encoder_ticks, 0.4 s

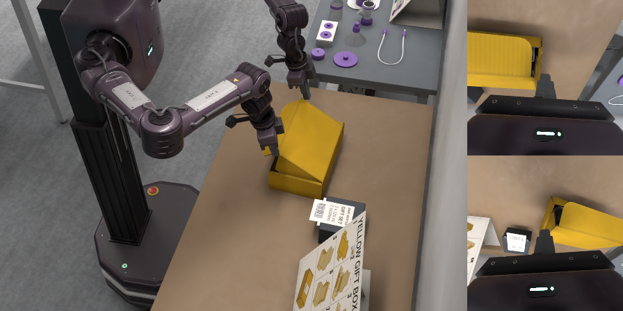R joints 93 45 -98 106 -74 -9 136, 510 -162 197, 22 6 -97, -24 97 0, 0. L joints 82 33 -92 89 -74 -18 135, 562 130 151, 26 -1 -97, 14 99 2, 0. Torso joints 797. Base. Camera 702 -1286 1456, -18 64 -74, 98 21 -6
3107,2557,933,3254,1201,1941,3598,0,2981,2425,1007,3058,1203,1839,3583,0,797,0,0,2048

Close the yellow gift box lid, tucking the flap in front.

3097,2471,853,3205,1216,1866,3898,0,2982,2426,1007,3059,1202,1839,3583,0,796,0,0,2048
